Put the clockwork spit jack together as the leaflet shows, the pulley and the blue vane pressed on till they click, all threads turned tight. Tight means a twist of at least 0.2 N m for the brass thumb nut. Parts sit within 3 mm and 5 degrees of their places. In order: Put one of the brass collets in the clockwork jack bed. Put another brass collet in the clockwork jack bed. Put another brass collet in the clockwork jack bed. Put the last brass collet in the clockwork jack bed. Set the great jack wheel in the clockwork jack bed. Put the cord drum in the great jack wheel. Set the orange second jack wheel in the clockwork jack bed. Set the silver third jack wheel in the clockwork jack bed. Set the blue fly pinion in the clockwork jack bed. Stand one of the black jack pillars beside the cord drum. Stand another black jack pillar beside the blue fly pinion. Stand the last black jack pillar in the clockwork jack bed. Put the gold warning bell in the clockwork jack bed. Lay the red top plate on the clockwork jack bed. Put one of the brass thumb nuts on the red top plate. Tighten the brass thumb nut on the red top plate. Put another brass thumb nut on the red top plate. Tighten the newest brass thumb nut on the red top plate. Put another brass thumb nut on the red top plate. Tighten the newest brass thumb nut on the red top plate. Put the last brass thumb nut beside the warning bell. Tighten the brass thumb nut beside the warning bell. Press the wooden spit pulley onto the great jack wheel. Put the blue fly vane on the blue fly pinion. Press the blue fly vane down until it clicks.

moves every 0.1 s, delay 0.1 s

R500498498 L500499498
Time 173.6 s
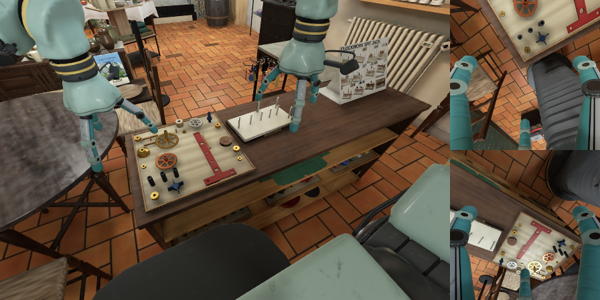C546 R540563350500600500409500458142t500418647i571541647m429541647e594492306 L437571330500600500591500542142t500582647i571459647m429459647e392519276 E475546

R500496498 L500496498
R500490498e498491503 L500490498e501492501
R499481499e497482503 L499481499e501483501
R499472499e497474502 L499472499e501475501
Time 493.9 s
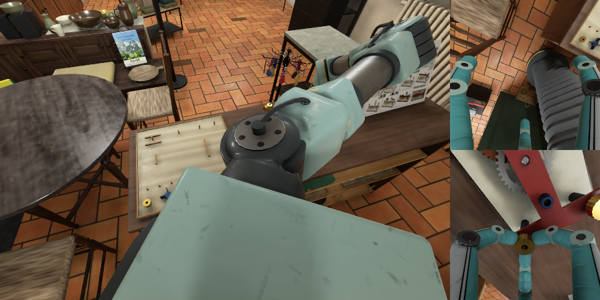C553 R587642398500600500572500570023t500480633i517509633m483510633e583541342 L384569258500600500534500594142t500582647i571459647m429459647e391517188 E429553

R501499499500569500500t500507496i491495493m511494493
R500499498500570500500t500507497i489495493m511493493
R500498498500570500500t500506497
R500498499500571500500i490497494
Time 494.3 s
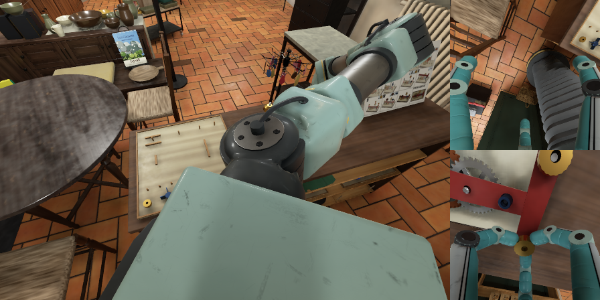C553 R587643398500600500600500497020t500481631i516507632m485510632e582541343 L384570258500600500534500594142t500582647i571459647m429459647e391517187 E429553

R500498499500571500500e494496505
R500498499501570500500
R500498499501570500500
R500498499500570500500
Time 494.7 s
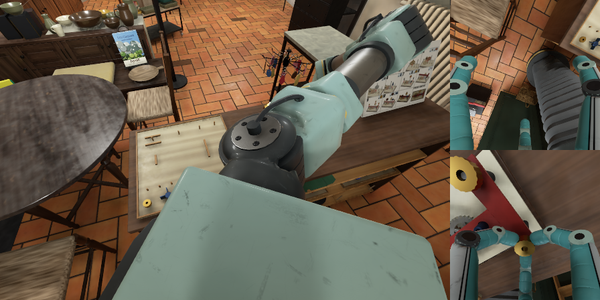C553 R587643398500600500564500423020t500482631i516507632m485510632e580538345 L384569258500600500534500594142t500582647i571459647m429459647e391517187 E429553

R500498499500570500500
R500498499500570500500
R500498499500570500500
R500498499500570500500e489495510
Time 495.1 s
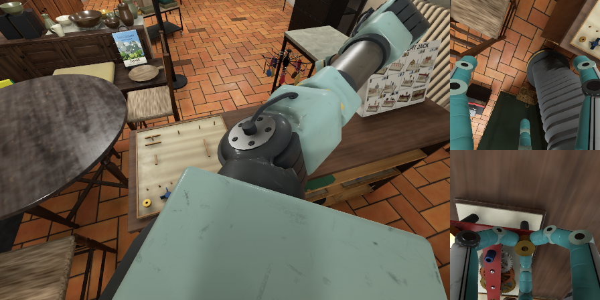C553 R587643398500600500486500401020t500482631i516507632m485510632e577535348 L384569258500600500534500594142t500582647i571459647m429459647e391517188 E429553

R500498500500570500500
R500498500500571500500
R500498500500571500500
R500498500500570500500i489498494
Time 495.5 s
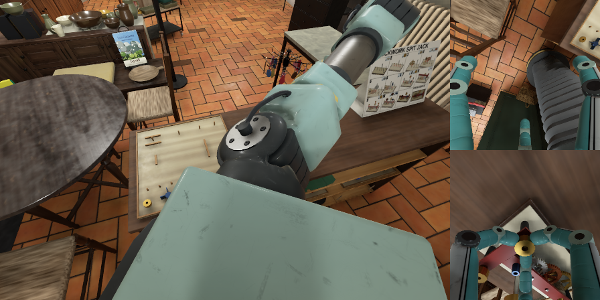C553 R587643398500600500416500445020t500482631i516507632m485510632e573534351 L384570258500600500534500594142t500582647i571459647m429459647e391517188 E429553

R500498500500570500500
R500498500500570500500
R500498500500570500500e485499511
R500498500500570500500
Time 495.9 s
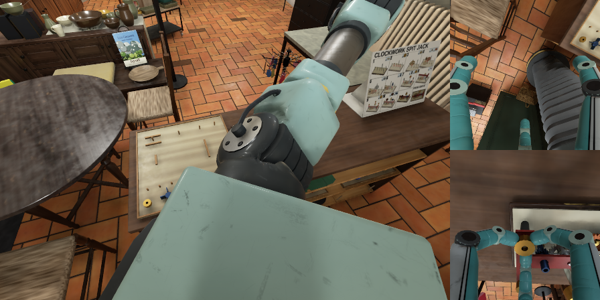C553 R587643398500600500403500526020t500482631i516507632m485510632e567532355 L384570258500600500534500594142t500582647i571459647m429459647e391517188 E429553

R501498500500570501500
R501498500500570500500
R501498500500570500500
R501498499500570500500
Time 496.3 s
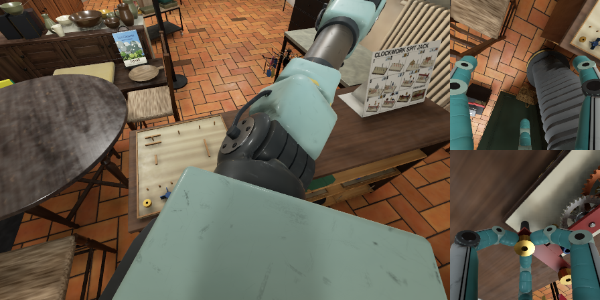C553 R587643398500600500455500589020t500482631i516507632m485510632e562531359 L384569258500600500534500594142t500582647i571459647m429459647e391517188 E429553

R501498499501567500500
R501498499500547500500e490502506
R501498499500524500500
Rt500504498i490500496m508494495
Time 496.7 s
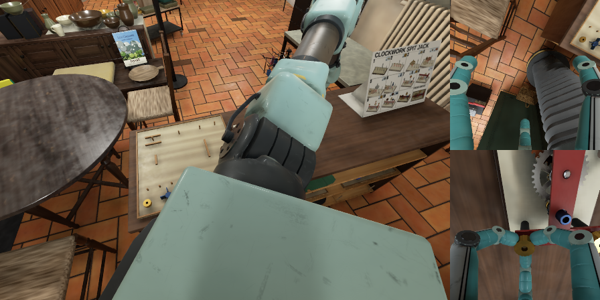C553 R587643398500600500530500595020t500482631i516507632m485510632e556532363 L384570258500600500534500594142t500582647i571459647m429459647e391517187 E429553

Rt500503498i492501497m506494496
hold
Rt500502498i494500497m505496496
R501498499500498500500t500501500i498499499m502499499
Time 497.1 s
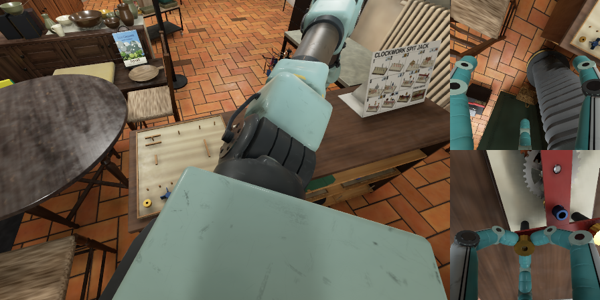C553 R587643398500600500536500593021t500481631i515508632m484509632e557532363 L384570258500600500534500594142t500582647i571459647m429459647e391517187 E429553

R501498499500493500500t500499500i501500500m500501500
R501498499500473500500t500498500i502501500m499501500
R501499499501451500500t500497500i503502500m498502500
R501499499501435500500t500497500i503502500m498502500
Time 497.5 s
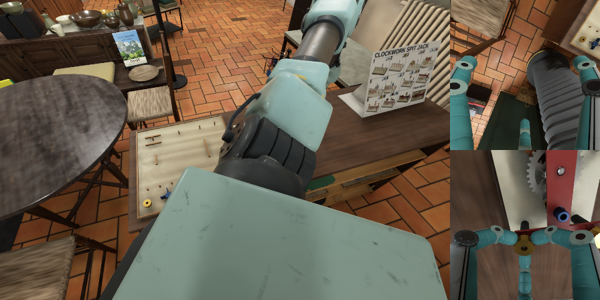C553 R587643398500600500526500597024t500479632i517509633m483510633e557532362 L384570258500600500534500594142t500582647i571459647m429459647e391517187 E429553

R500499498500429500500
R500499498500428500500t500499500i502502500m498501500e518502489
R500498499500427500500
R500498499500427500500t500500501
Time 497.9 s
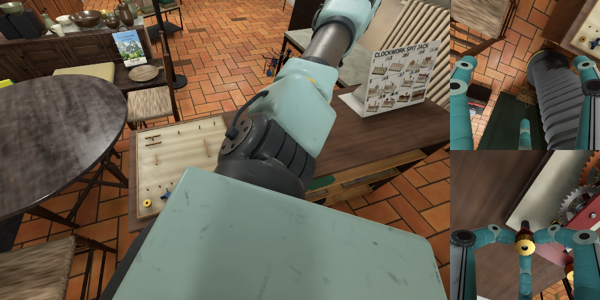C553 R587643398500600500448500586030t500476632i520511632m481512633e562531359 L384570258500600500534500594142t500582647i571459647m429459647e391517187 E429553

R501498499500428500500
R500499499500428500500
R501499499500428500500e517507488
R500499499500427500500
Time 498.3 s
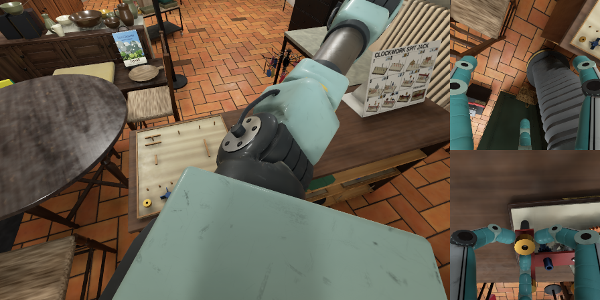C553 R587643398500600500401500515031t500476633i520512632m480512633e568532355 L384569258500600500534500594142t500582647i571459647m429459647e391517187 E429553

R501498499501428500500
R501498499501428500500
R501498498501428500500
R500499498500427500500
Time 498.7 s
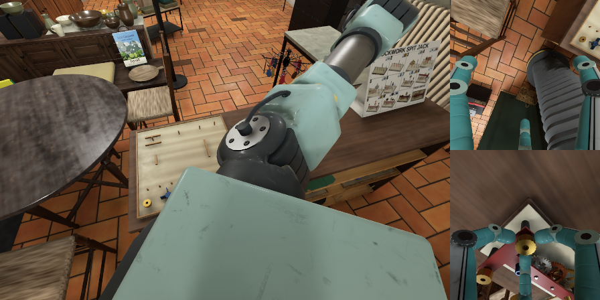C553 R587643398500600500425500434031t500476633i520512632m480512633e574534350 L384570258500600500534500594142t500582647i571459647m429459647e391517187 E429553

R500499498500427500500
R500499499500428500500
R500498499501428500500
R501498499501428500500e510510492
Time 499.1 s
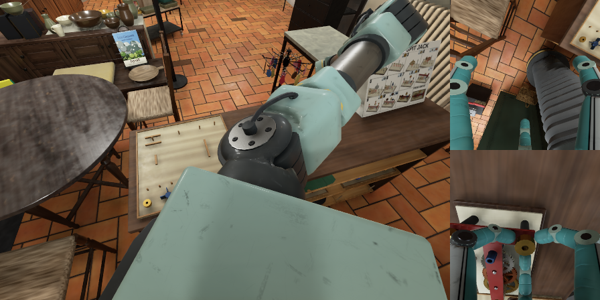C553 R587643398500600500502500400031t500476633i520512632m480512633e578536347 L384570258500600500534500594142t500582647i571459647m429459647e391517187 E429553

R501498499501427500500
R501499499500427500500
R501498499500431500500
R500499499500452500500
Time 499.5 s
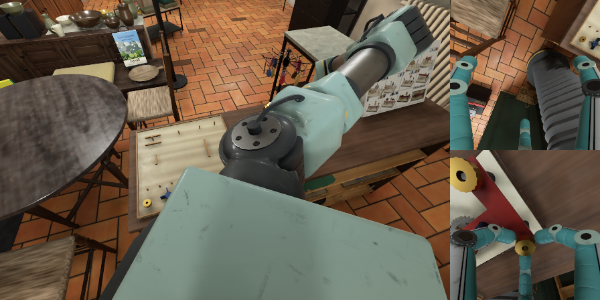C553 R587643398500600500578500437031t500476633i520512632m480512633e581539344 L384569258500600500534500594142t500582647i571459647m429459647e391517188 E429553

R500499499501475500500
hold
hold
R501498499500500500500
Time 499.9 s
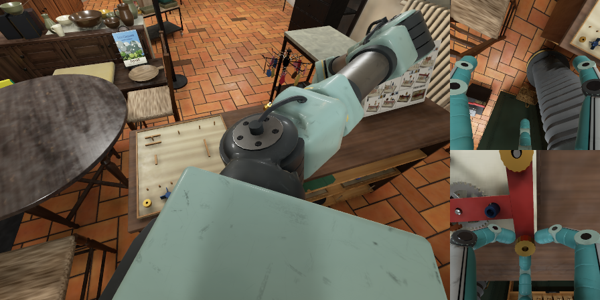C553 R587643398500600500597500475031t500476633i520512632m480512633e582540343 L384569258500600500534500594142t500582647i571459647m429459647e391517188 E429553

hold
hold
R500499499500502500500t500505500i496498500m503498500
R500499498500505500500m504497500
R500498498500515500500t500505500i496498500m504497500
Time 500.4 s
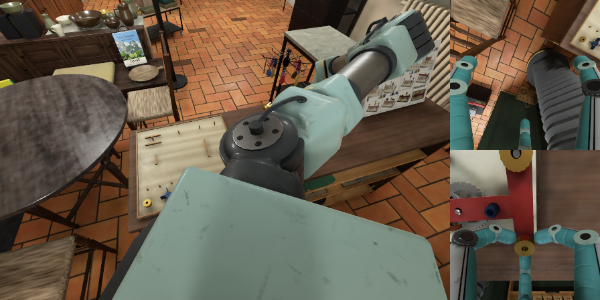C553 R587643398500600500597500474027t500479633i519511633m481511633e582540343 L384569258500600500534500594142t500582647i571459647m429459647e391517188 E429553

R501498498500527500500t500501500i496498500m504497500
R501498499500543500500t500499499i499500499m501499499e496498504
R501499499500556500500t500505496i492496495m507496495
R500499499500564500500t500511493i485493489m514492489
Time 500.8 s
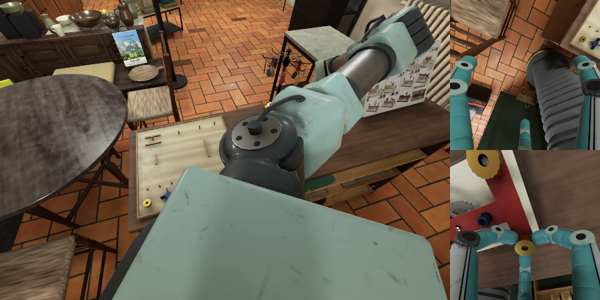C553 R587643398500600500581500442023t500480633i517509633m483510633e581539344 L384569258500600500534500594142t500582647i571459647m429459647e391517188 E429553

R500498499500567500500t500514491i481490485m518489485
R500498499500568500500t500512492i482491486m517489486e493496507
R499497499500568500500t500511493i483491488
R499497499500569500500i483492488m517488487
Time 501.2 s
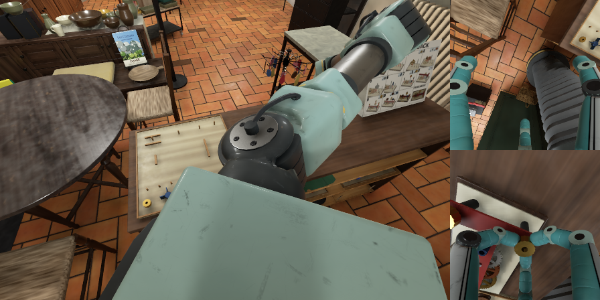C553 R587643398500600500515500401019t500483631i516508631m485510631e579537346 L384569258500600500534500594142t500582647i571459647m429459647e391517187 E429553

R499497499500569500500
R500497499500569500500i482493487
R500497499500568500500
R500497500500568500500
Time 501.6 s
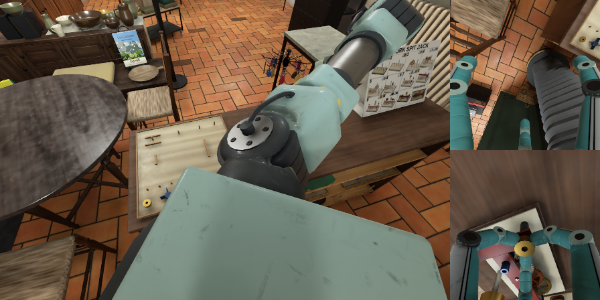C553 R587644398500600500438500422019t500483631i516508631m485510632e575535349 L384569258500600500534500594142t500582647i571459647m429459647e391517187 E429553

R500497500500568500500
R500497500500568500500
R500497500500568500500e486496510
R500497500500569500500
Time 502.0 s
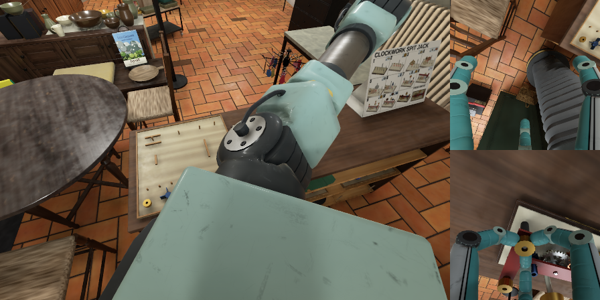C553 R587644398500600500400500492019t500483631i516508631m485510632e571533353 L384570258500600500534500594142t500582647i571459647m429459647e391517187 E429553

R500497500500569500500
R501497500500569500500i481494487m515487487
R501497499500568500500
R500497498500569500500m511485488
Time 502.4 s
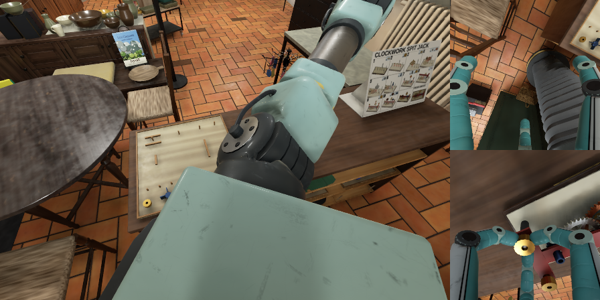C553 R587644398500600500426500567019t500482632i516507631m488512631e565532356 L384570258500600500534500594142t500582647i571459647m429459647e391517187 E429553

R500497498500565500500e486500509
R500497498500546500500m509482488
R501497499501524500500t500513492i481497488m508480488
Ri484500491m509479487
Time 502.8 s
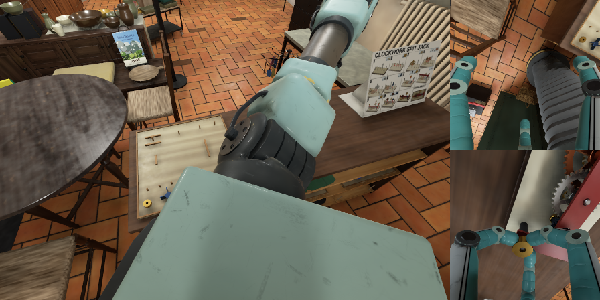C553 R586644398500600500484500599017t500481632i513503629m489514631e561531360 L384570257500600500534500594142t500582647i571459647m429459647e391517187 E429553

hold
R504496498500501500500i485502491m508477486
hold
Rt500514491i485503491m508476486
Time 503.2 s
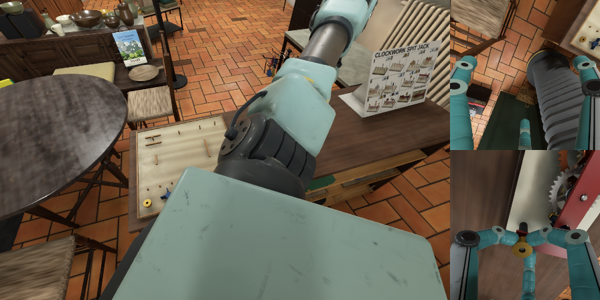C553 R586644398499600500488500599017t500481632i513503630m489514631e561531360 L385570257500600500534500594142t500582647i571459647m429459647e391517187 E429553

R504497498500503500500
R504497498500520500500i485504492m507475486
R504497498500536500500
R504497498500534499500
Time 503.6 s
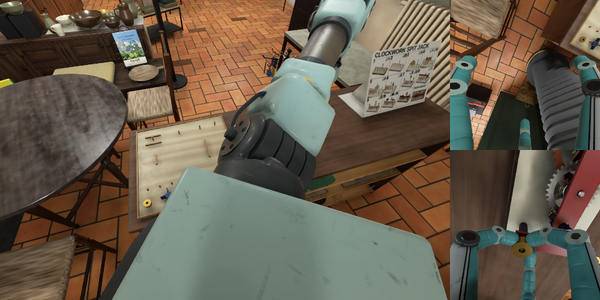C553 R586644398499600500500500600017t500481632i513503630m490515631e560532360 L385570257500600500534500594142t500582647i571459647m429459647e391517187 E429553

R504497497501521499500
Ri484505492
R503497498i481506491
R503497498500501500500
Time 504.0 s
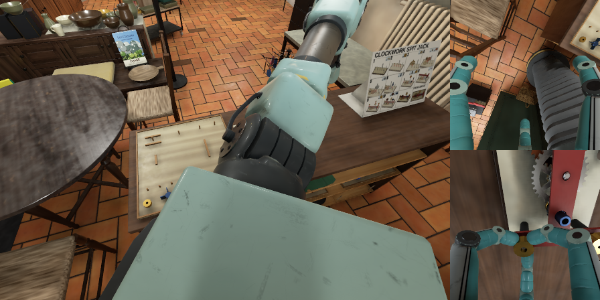C553 R586644398500600500524500597019t500482632i515503630m486512632e558531362 L385570257500600500534500594142t500582647i571459647m429459647e391517187 E429553

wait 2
R503497498500518500500
R503497498500532500500i480507491
R502497498500531500500e487504508
Ri484498491
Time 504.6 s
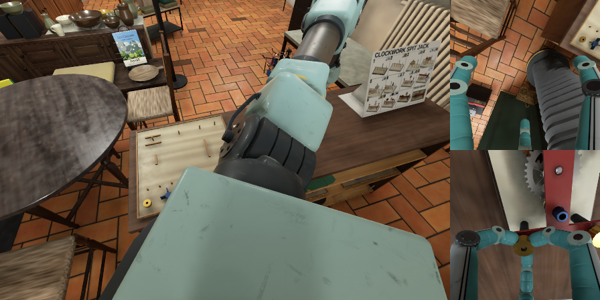C553 R587643398500600500539500592019t500481633i512510631m487511631e556532362 L384570258500600500534500594142t500582647i571459647m429459647e391517187 E429553

Rt500515489i491493493
Rt500514490i494487494m511490491
hold
Rt500511493i494492495m509493493
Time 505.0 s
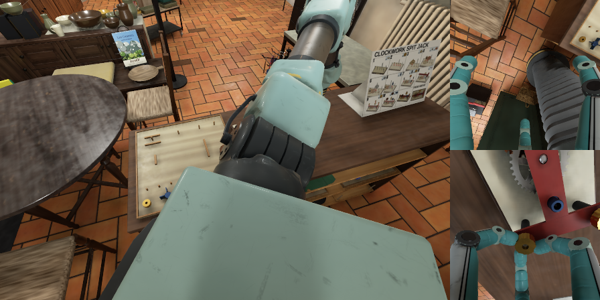C553 R587643398500600500552500585019t500481632i506517630m485501630e554532364 L384569258500600500534500594142t500582647i571459647m429459647e391517187 E429553

Rt500504498i498496499m503497498
Rt500499500i500501500m499500500
Rt500498499i501501499m498501499
Rt500497499i503501499m498501499
R499499499t500497499i504502499m498501498
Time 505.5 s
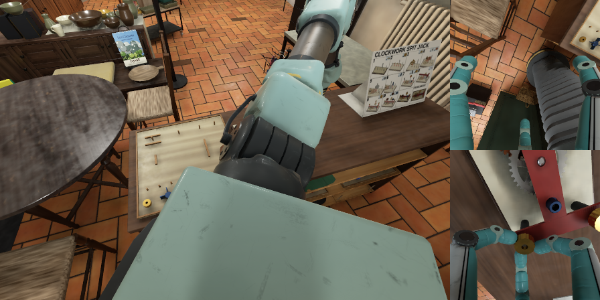C553 R587643398500600500553500585024t500479632i507518630m481504631e554532364 L384569258500600500534500594142t500582647i571459647m429459647e391517187 E429553

Rt500494500i512500502m495506500
Rt500496501i512498503m495507501
Ri510497503m496509502
Ri506496501m499505501
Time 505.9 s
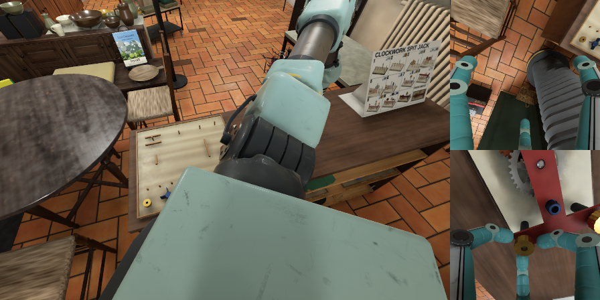C553 R587643398500600500553500585035t500473633i518517632m476510631e554532364 L384569258500600500534500594142t500582647i571459647m429459647e391517187 E429553

R501497499m501502501
R501488499
R501476499e494484499
R501463498i501499500
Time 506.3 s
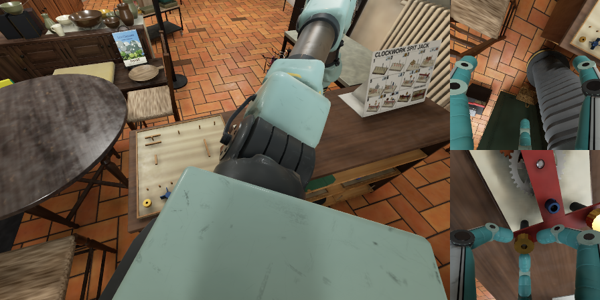C553 R587641398500600500553500585037t500473633i522514632m477513632e554531364 L384569258500600500534500594142t500582647i571459647m429459647e391517187 E429553

R500455498
R500451498
R500451499
R501457499
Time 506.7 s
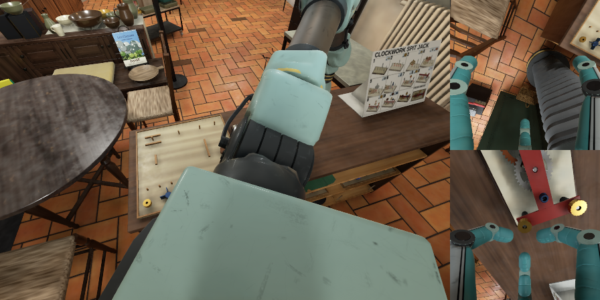C553 R587626398500600500553499585037t500473633i523513632m477513632e552520361 L384569258500600500534500594142t500582647i571459647m429459647e391517187 E429553

R501466499
R501479499
hold
hold
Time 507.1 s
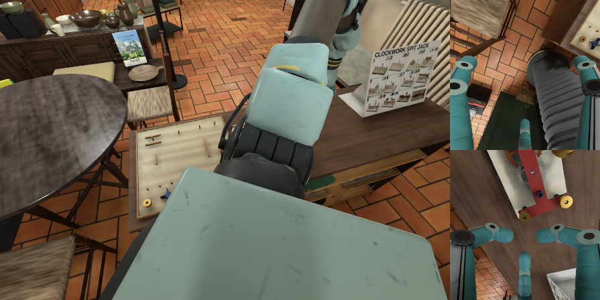C553 R587616398500600500553500585037t500473633i523513632m477513632e550512359 L384569258500600500534500594142t500582647i571459647m429459647e391517188 E429553

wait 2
R499499497500500501500
R496501495499498502500
R490504491497494504500e505501499
R484507486495490506500e507502498
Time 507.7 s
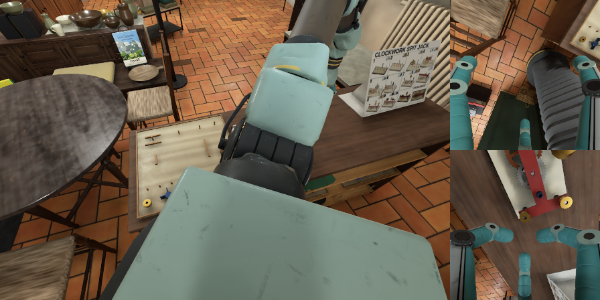C553 R586616398499600500552501585037t500473633i523513632m477513632e550512359 L384569258500600500534500594142t500582647i571459647m429459647e391517187 E429553

R478510482493486508500e509502497
R473511478492483510500e510503496
R467512474491479512500e514505495
R463512470490475515500e515506494
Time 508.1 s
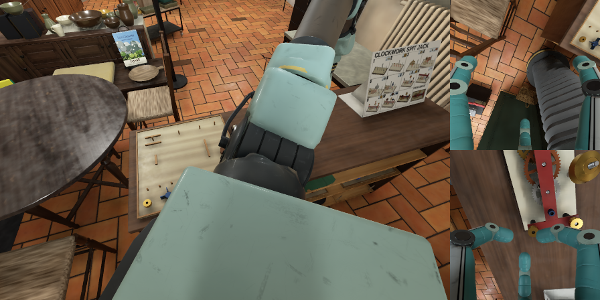C553 R579620392491599492539511592037t500473633i523513632m477513632e553512357 L384570258500600500534500594142t500582647i571459647m429459647e391517187 E429553

R459511467490471517500e516508494
R457508464490467518500e517509494
R456505463491463519500e520510492
R457502463493460521500e521512492
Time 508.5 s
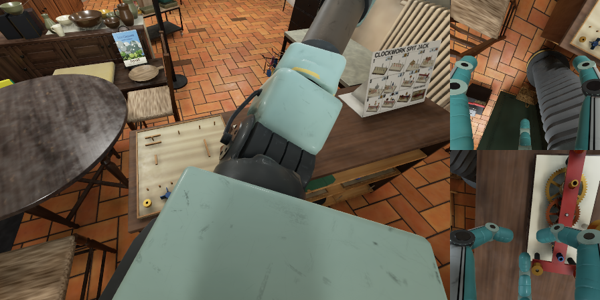C553 R565624381478594475503526597037t500473633i523513632m477513632e559514355 L384569258500600500534500594142t500582647i571459647m429459647e391517187 E429553

R459500464495458522500e521514492
R462498466497456522500e521517492
R466497469499454522500e522519491
R470495474502452521500e522521491
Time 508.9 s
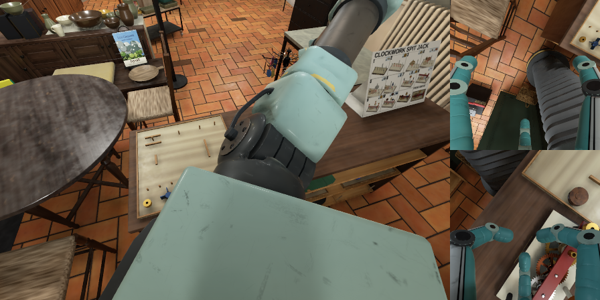C553 R550624369473586456450526583037t500473633i523513632m477513632e566518351 L384570258500600500534500594142t500582647i571459647m429459647e391517188 E429553

R475495479504451520500e521524492
R478495486508452519500e519524492
R481496493510453517500e518525492
R484496500513455515500e516527493
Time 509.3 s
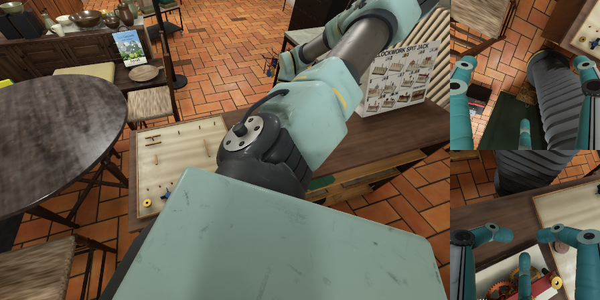C553 R540623361481582446409505541037t500473633i523513632m477513632e574525348 L384570258500600500534500594142t500582647i571459647m429459647e391517188 E429553

R485495506515456513500e514527494
R486495511517459512500e513528494
R487493516518463510500e511528495
R487492519519467508500e510529495
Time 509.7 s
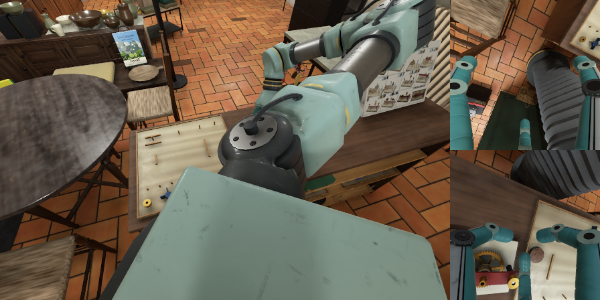C553 R535622363494588454402486487037t500473633i523513632m477513632e580534345 L384569258500600500534500594142t500582647i571459647m429459647e391517188 E429553

R488491522519470506500e508526496
R488490523519474505500e506525497
R489488522519478504500e502522499
R490487520517481503500e503520498
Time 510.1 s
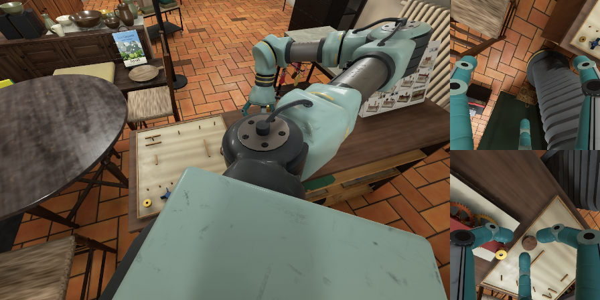C553 R530620371500597474415486449037t500473633i523513632m477513632e583544343 L384570258500600500534500594142t500582647i571459647m429459647e391517188 E429553

R492488518515485502500e502518499
R493488516513488501500e500514501
R495490512511491501500e500510499
R497492508508494501500e501508499
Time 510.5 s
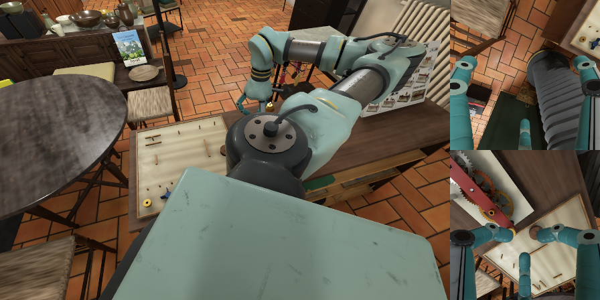C553 R527616378500600492428495431037t500473633i523513632m477513632e584550342 L384569258500600500534500594142t500582647i571459647m429459647e391517188 E429553

R498494505e500507500
R500497501502498500500
hold
hold
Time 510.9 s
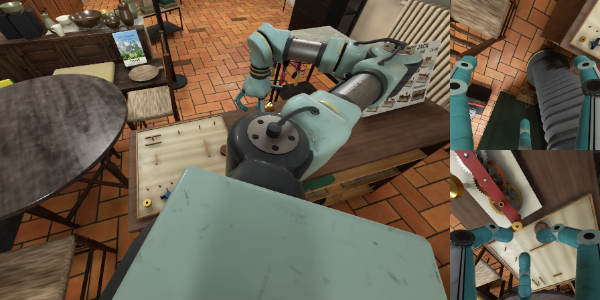C553 R526614381500600500432500427037t500473633i523513632m477513632e584552341 L384569258500600500534500594142t500582647i571459647m429459647e391517188 E429553

hold
R500497499
R497488497500496500500
R492480495500490500500
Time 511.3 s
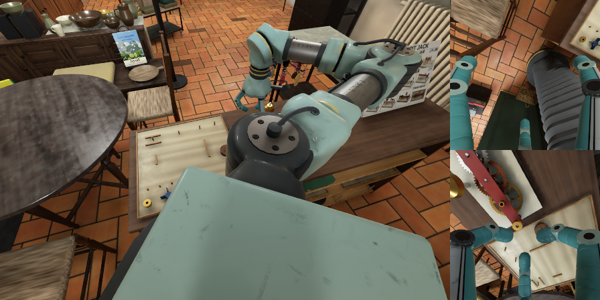C553 R526614381500600500432500426037t500473633i523513632m477513632e584552341 L384570258500600500534500594142t500582647i571459647m429459647e391517188 E429553

R483482490500485500500
R474492485500482500500
R463505479500478500500
R454513474500474500500
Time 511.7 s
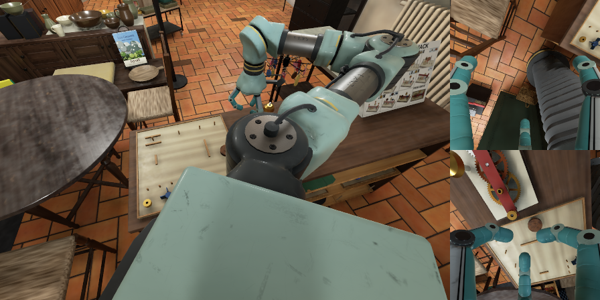C553 R520610378500600500446500416037t500473633i523513632m477513632e582549344 L384570258500600500534500594142t500582647i571459647m429459647e391517188 E429553

R448517470500470500500e466506533
R445519468500468500500e460507535 Le500501502
R444519466500467501500
R444519464500467501500
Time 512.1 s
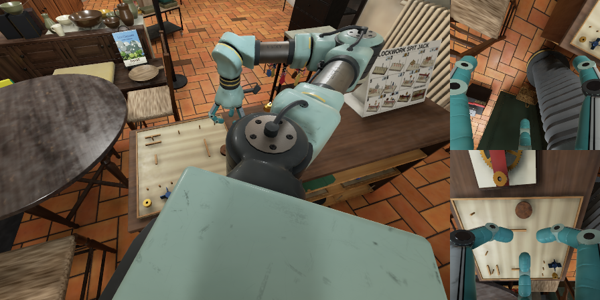C553 R501616368501600500480500402037t500473633i523513632m477513632e572550354 L384569258500600500534500594142t500582647i571459647m429459647e391517188 E429553

R445519463500467501500
R446519462500467500500
R447518461500467500500
R448519459500466501500
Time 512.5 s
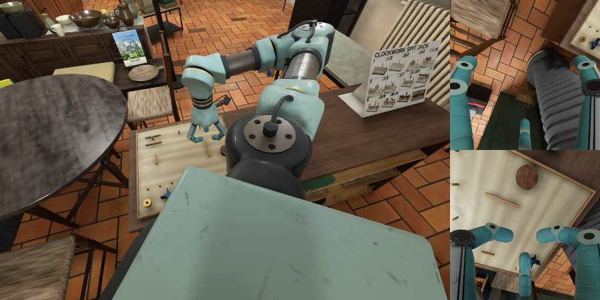C553 R482623356501600500519500402037t500473633i523513632m477513632e553551367 L385569258500600500534500594142t500582647i571459647m429459647e391517188 E429553

R449519458500466501500
R450519457500467501500
R450519456500467500500e417510509
R451519456500467500500e416509502
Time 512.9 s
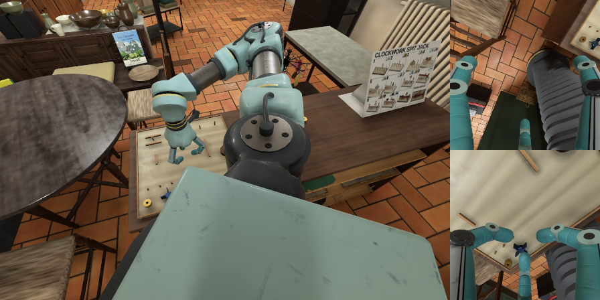C553 R464630342500600501557500418037t500473633i523513632m477513632e527554375 L385569258500600500534500594142t500582647i571459647m429459647e391517188 E429553

R452519455500467500500
R453519454500467501500
R455519453499467501500
R457519453499468501500
